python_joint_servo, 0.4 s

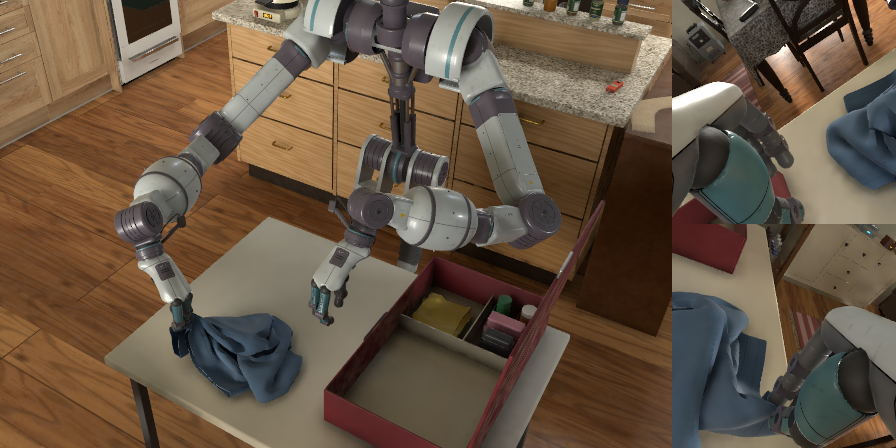R joints 66 18 -40 56 70 -71 -48, 870 -98 135, 0 2 -100, 43 90 2, 0, tips 21 45 153, 30 64 155, 6 61 153. L joints 49 42 -38 109 35 -81 37, 709 219 204, -1 0 -100, -100 7 1, 34, tips 21 -31 153, 30 -85 155, 6 -85 155. Torso joints 551. Base. Camera 1746 852 1360, -68 -41 -60, -52 85 1
right.servo_j([1.159, 0.320, -0.701, 0.977, 1.220, -1.234, -0.832])
right.gripper.move(0.000)
right.move_thumb(0.021, 0.045, 0.153)
right.move_index(0.030, 0.064, 0.155)
right.move_middle(0.006, 0.061, 0.153)
left.servo_j([0.862, 0.733, -0.662, 1.898, 0.615, -1.422, 0.653])
left.gripper.move(0.034)
left.move_thumb(0.021, -0.031, 0.153)
left.move_index(0.030, -0.085, 0.155)
left.move_middle(0.006, -0.085, 0.155)
torso.move(0.551)
base.move(0.000, 0.000, 0.000)

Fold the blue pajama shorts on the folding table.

right.servo_j([1.163, 0.268, -0.714, 0.860, 1.228, -1.218, -0.949])
right.move_thumb(0.025, 0.074, 0.142)
right.move_index(0.028, 0.041, 0.145)
right.move_middle(0.007, 0.053, 0.149)
left.servo_j([0.934, 0.665, -0.690, 1.706, 0.671, -1.311, 0.468])
left.move_thumb(0.021, -0.030, 0.153)
